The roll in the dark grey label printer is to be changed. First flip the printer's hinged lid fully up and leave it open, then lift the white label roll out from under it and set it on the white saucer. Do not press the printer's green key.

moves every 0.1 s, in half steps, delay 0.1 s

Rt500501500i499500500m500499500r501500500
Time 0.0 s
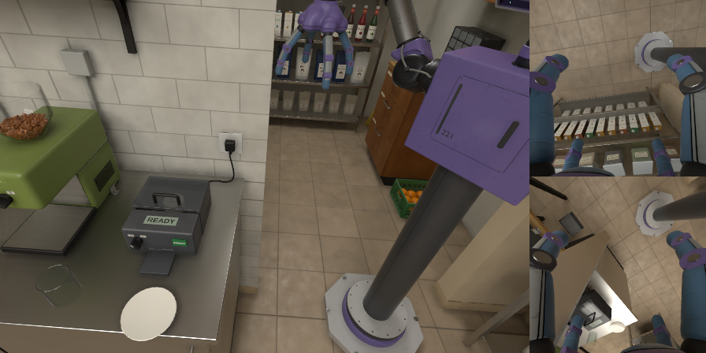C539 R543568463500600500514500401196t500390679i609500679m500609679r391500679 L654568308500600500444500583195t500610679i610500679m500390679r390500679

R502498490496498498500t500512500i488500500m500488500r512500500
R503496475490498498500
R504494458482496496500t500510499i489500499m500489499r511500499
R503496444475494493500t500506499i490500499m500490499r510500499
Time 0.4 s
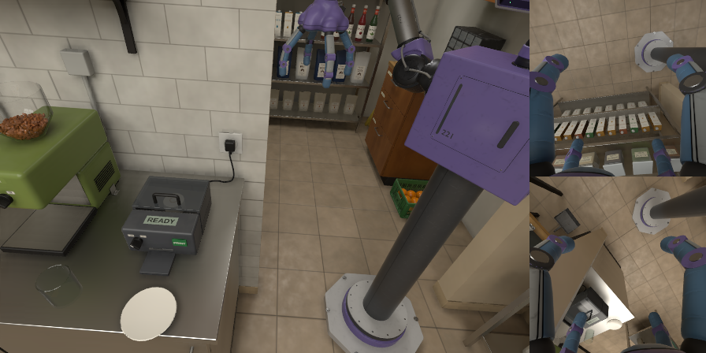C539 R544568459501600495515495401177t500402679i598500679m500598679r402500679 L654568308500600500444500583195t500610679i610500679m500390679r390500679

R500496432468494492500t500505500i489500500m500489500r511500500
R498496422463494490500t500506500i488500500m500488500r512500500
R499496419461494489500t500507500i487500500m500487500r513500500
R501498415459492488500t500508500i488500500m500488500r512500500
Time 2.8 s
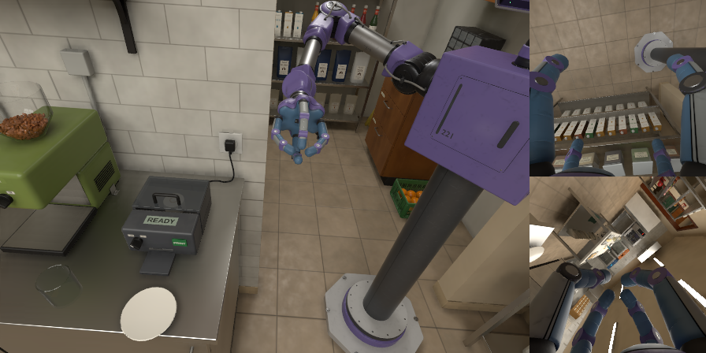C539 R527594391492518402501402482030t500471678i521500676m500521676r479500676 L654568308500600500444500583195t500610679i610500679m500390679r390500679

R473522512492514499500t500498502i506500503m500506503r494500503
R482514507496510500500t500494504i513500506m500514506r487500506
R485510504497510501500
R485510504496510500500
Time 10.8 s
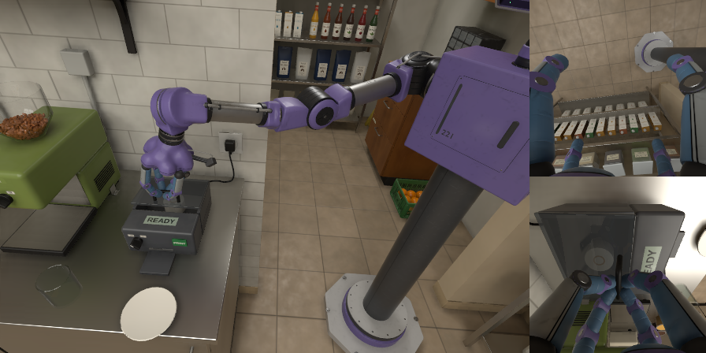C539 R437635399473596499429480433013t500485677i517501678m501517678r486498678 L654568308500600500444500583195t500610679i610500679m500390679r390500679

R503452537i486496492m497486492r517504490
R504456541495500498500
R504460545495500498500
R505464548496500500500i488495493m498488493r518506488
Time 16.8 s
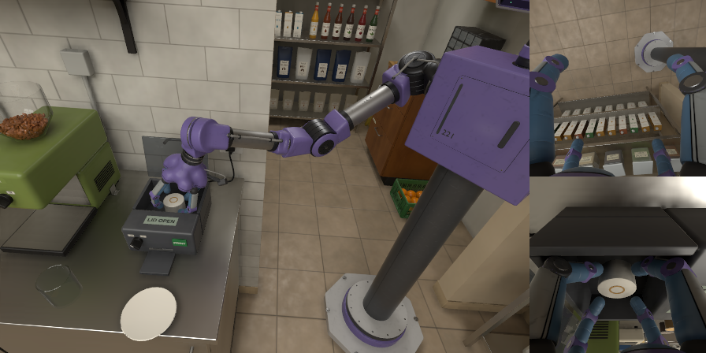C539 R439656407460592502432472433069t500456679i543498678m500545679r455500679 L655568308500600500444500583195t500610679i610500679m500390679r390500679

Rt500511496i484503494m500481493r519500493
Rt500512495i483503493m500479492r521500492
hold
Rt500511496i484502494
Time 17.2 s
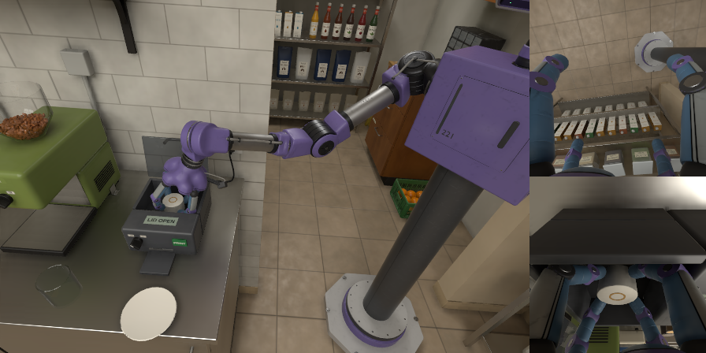C539 R438659407460592502432472433061t500461678i538498677m500541678r458500678 L654568308500600500444500583195t500610679i610500679m500390679r390500679

hold
hold
R501492503
R504472502
R506444501
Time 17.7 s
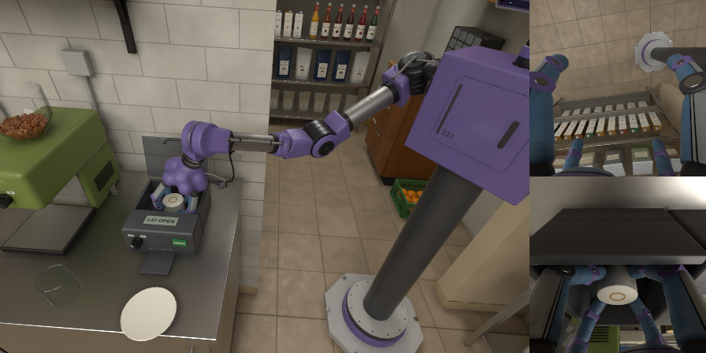C539 R439658407459591502432471433061t500461678i539498678m500541678r458500678 L654568308500600500444500583195t500610679i610500679m500390679r390500679

R511422500
R511416494
R510424487499496502500
R508446468498490504500
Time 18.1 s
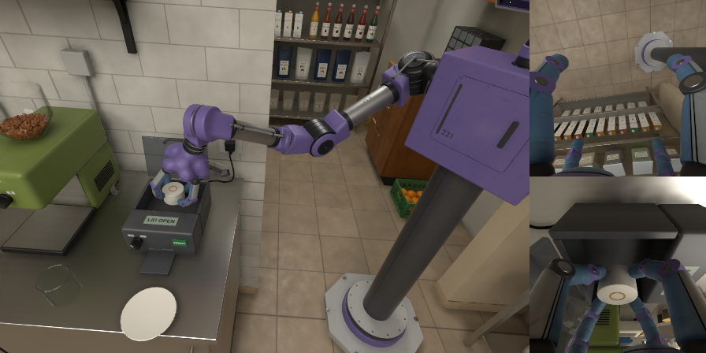C539 R441643407458591501433470433061t500461678i539498678m500541678r459500678 L654568308500600500444500583195t500610679i610500679m500390679r390500679

R506468448499484506500
R506488422498476510500
R507498402497470512500
R506504393496466514500
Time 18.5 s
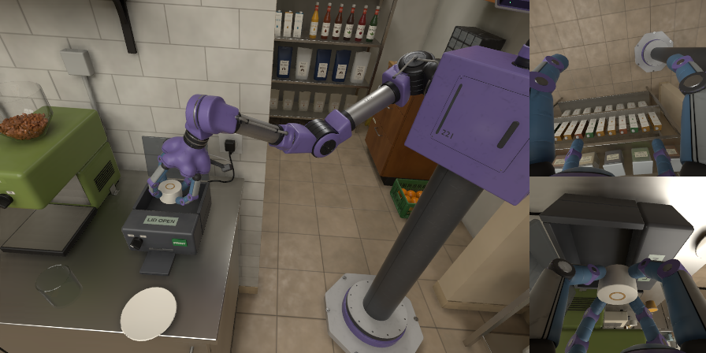C539 R442637394454588494445466424061t500461678i539498678m500541678r459500678 L654568308500600500444500583195t500610679i610500679m500390679r390500679

R505502391495464515500
R507504391495464515500
R505504391494466517500
R505504391493466516500
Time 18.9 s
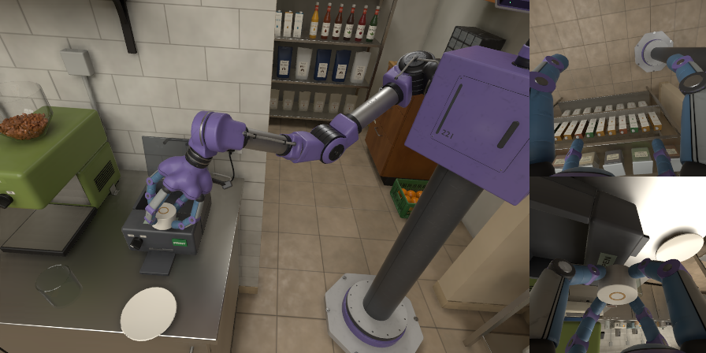C539 R443638373449584481466460415061t500461678i539498678m500541678r459500678 L654568308500600500444500583195t500610679i610500679m500390679r390500679

R505504391493464515500
R505506395493466515500
R506516399494472513500
R504534417496482509500
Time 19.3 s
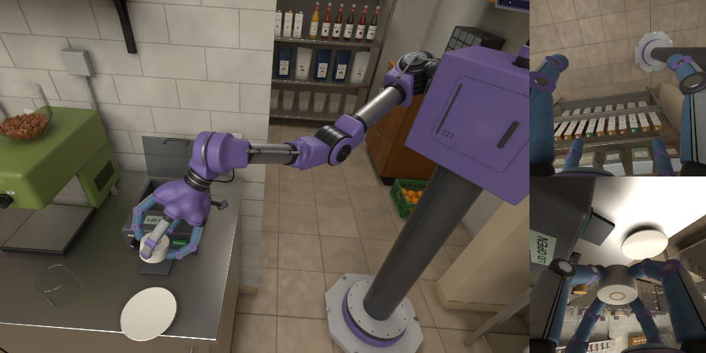C539 R445639349448577465493454411061t500461678i539498678m500541678r459500678 L654568308500600500444500583195t500610679i610500679m500390679r390500679

R505550430498490505500
R505550450
R504538467
R502520486
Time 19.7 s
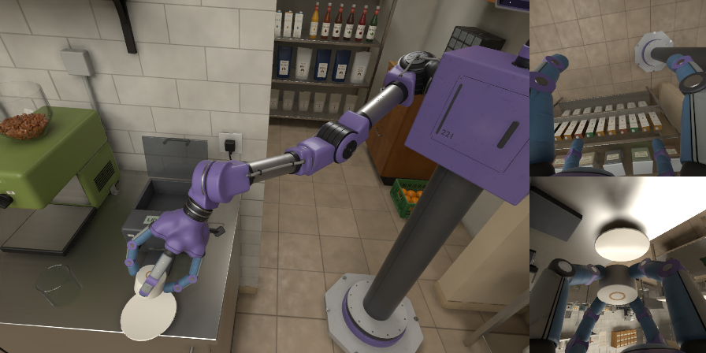C539 R446648334448575459503453412061t500461678i539498678m500541678r459500678 L654568308500600500444500583195t500610679i610500679m500390679r390500679

R500506496i484501494m499481493r519501493
hold
hold
R500518500
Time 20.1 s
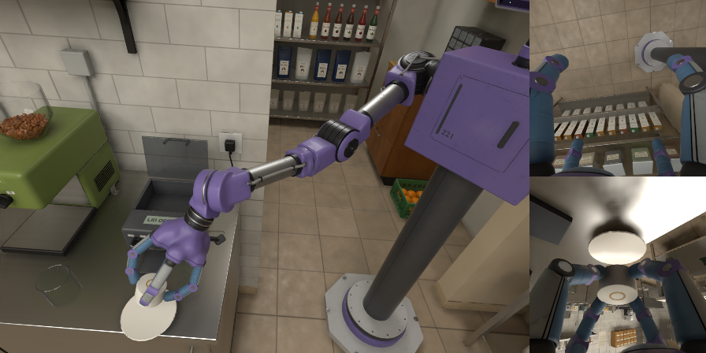C539 R446650332448574459503453412061t500461678i539498678m500541678r459500678 L654568308500600500444500583195t500610679i610500679m500390679r390500679

R500536500
R502548501500498500500
R502548501
R502540501
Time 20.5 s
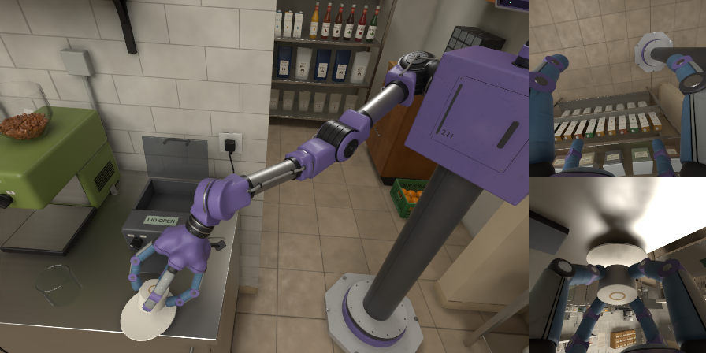C539 R447659332448574458503453412061t500461678i539498678m500541678r459500678 L654568308500600500444500583195t500610679i610500679m500390679r390500679

R500528500
R500518500
R500514500
hold
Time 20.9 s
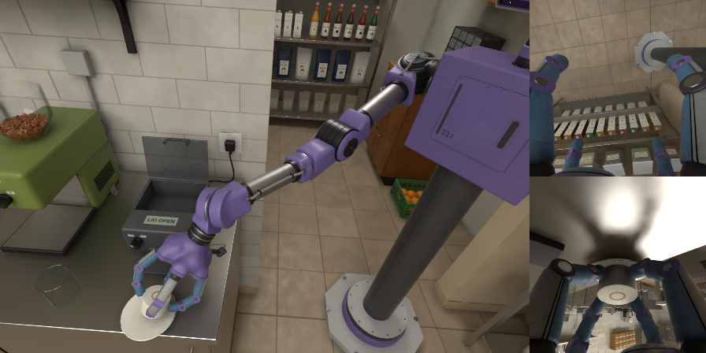C539 R447664332448574458503453412061t500461678i539498678m500541678r459500678 L654568308500600500444500583195t500610679i610500679m500390679r390500679

hold
hold
hold
Rt500509496i488501495m499485495r514500495
Rt500503499i496500499m499495499r505500499
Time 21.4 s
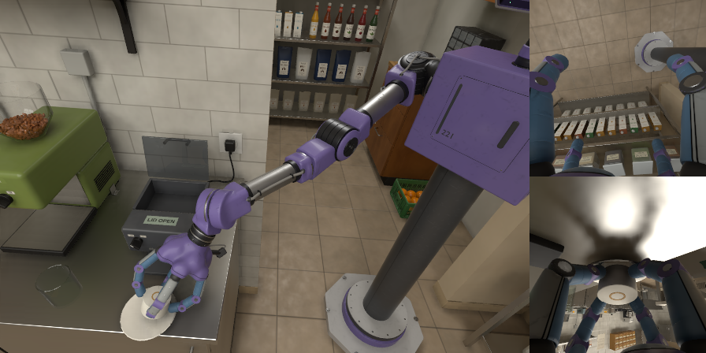C539 R447664332448574458503453412061t500461678i539498678m500541678r459500678 L654568308500600500444500583195t500610679i610500679m500390679r390500679

Rt500499500i501500500m500501500r499500500
Rt500497500i503500500m500503500r497500500
Rt500495500i505500500m500504500r496500500
Rt500493501i508501501m500505500r495500500
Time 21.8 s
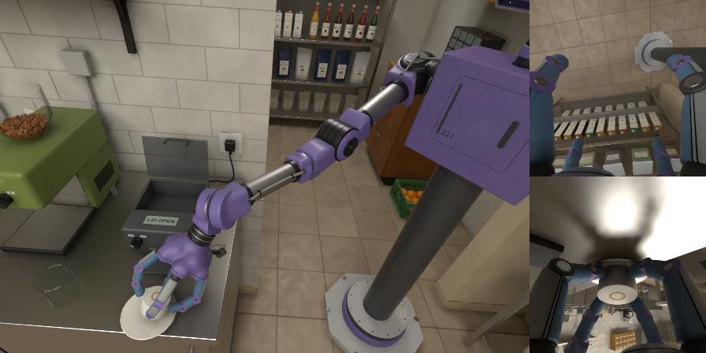C539 R447664332448574458503453412067t500458678i541498677m500544679r455500679 L654568308500600500444500583195t500610679i610500679m500390679r390500679

Rt500493501i509502501
Rt500493501i509502501m500502500r499500500
R502502501t500492501i510502501m500503500r498500500
R505490504t500492501m500502500
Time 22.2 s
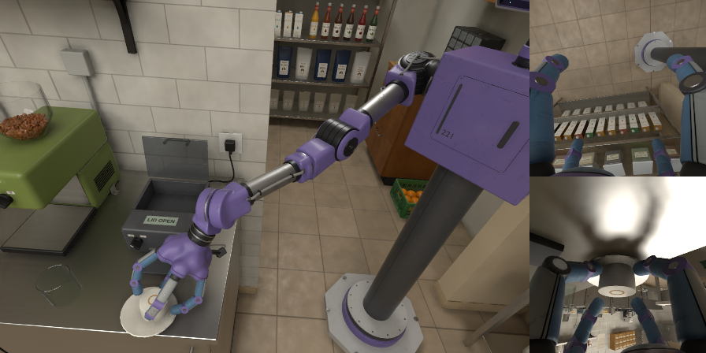C539 R447664332448574458503453412077t500451679i549500678m500548679r452500679 L654568308500600500444500583195t500610679i610500679m500390679r390500679

R509474509t500489500i511501501m500507500r494500500
R515456511t500477499i518500500m500517500r483500500
R521444516t500480499i517499500m500519500r481500500
R531438523t500491500i510499500
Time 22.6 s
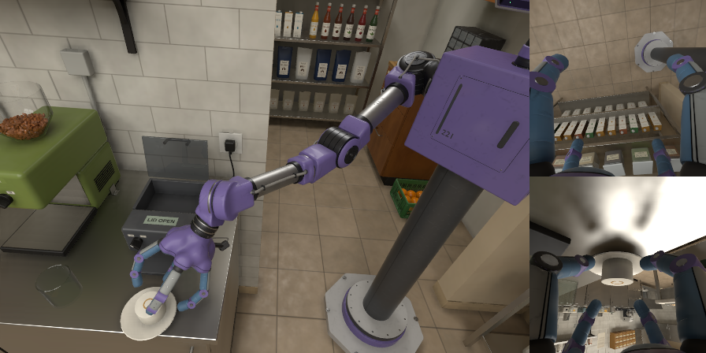C539 R450655334448574458503453412113t500430678i566501679m500563679r438500679 L654568308500600500444500583195t500610679i610500679m500390679r390500679

R541436531
R546438534t500503501m500503500
R544440533
R536454527t500501500
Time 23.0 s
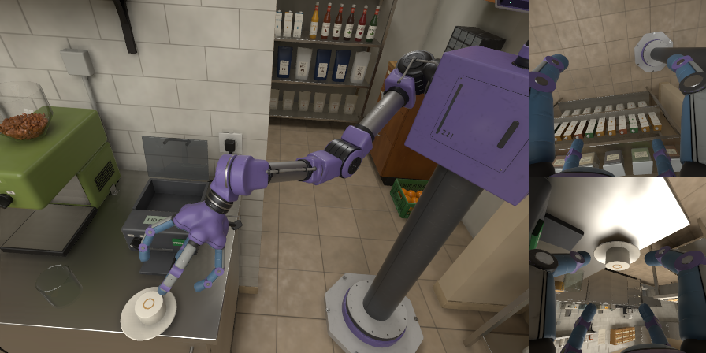C539 R459642342448574458503452412120t500430679i570500679m500569679r431500679 L654568308500600500444500583195t500610679i610500679m500390679r390500679

R526468520
R513482510
hold
hold
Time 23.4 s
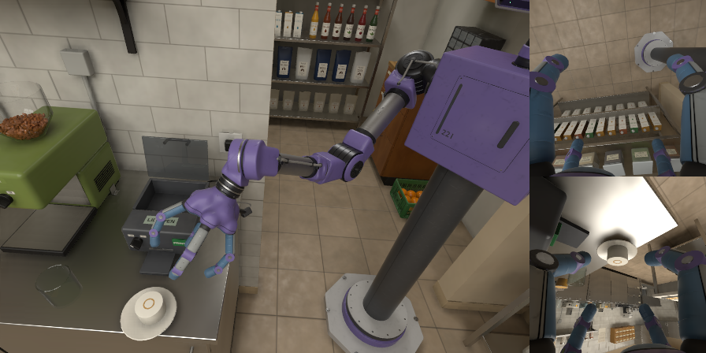C539 R462638345448574458503453412120t500430679i570500679m500569679r431500679 L654568308500600500444500583195t500610679i610500679m500390679r390500679

hold
R500500500
hold
hold
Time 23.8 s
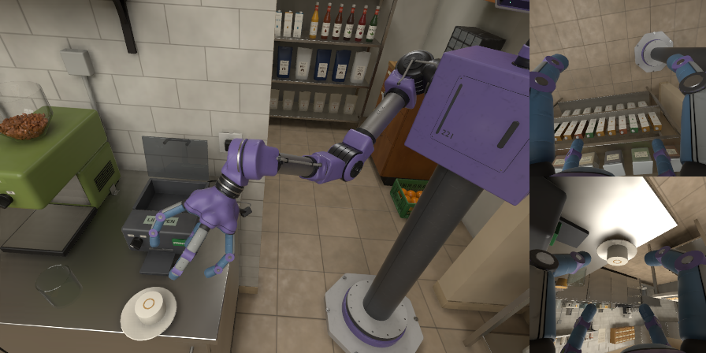C539 R462638344448574458503453412120t500430679i570500679m500569679r431500679 L654568308500600500444500583195t500610679i610500679m500390679r390500679

hold
hold
hold
hold
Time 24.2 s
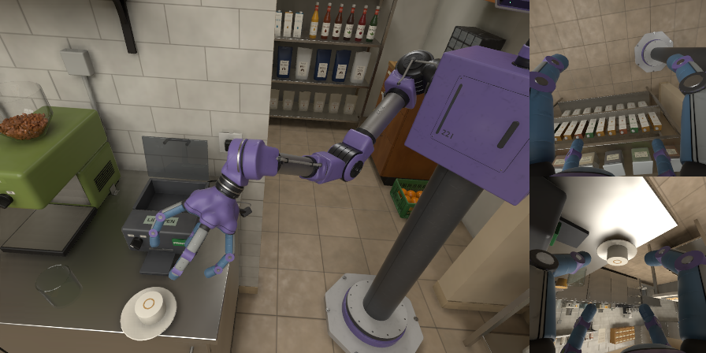C539 R462638344448574458503453412120t500430679i570500679m500569679r431500679 L654568308500600500444500583195t500610679i610500679m500390679r390500679

done
